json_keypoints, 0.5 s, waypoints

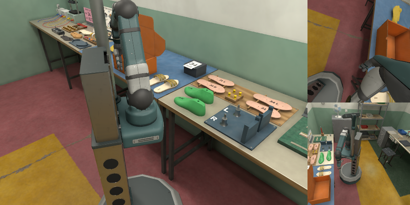R 5 444 190, -4 -60 -80, 5 80 -60, 96, tips 15 -12 123, 21 106 124, 4 106 125. Base. Camera -37 -812 748, 16 82 -55, 98 -21 -4
{"arm": {"points": [9.5, 515.7, 286.1, 2.4, 397.3, 225.3, 8.0, 489.8, 155.4], "thumb": [15.0, -12.0, 123.1], "index": [21.2, 105.6, 124.2], "middle": [4.1, 106.3, 125.3]}, "base": [0.0, 0.0, 0.000]}

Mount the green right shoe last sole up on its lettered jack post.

{"arm": {"points": [9.6, 515.5, 286.3, 2.5, 397.2, 225.4, 8.1, 489.6, 155.6]}, "base": [0.2, 0.0, -0.322]}
